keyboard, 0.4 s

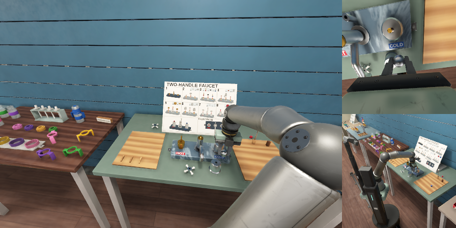R 266 501 497, 0 100 0, 98 0 -18, 30. Base. Camera 595, 0 49 87, 100 0 0

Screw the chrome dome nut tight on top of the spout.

> a31 r24 w27 q34 x30
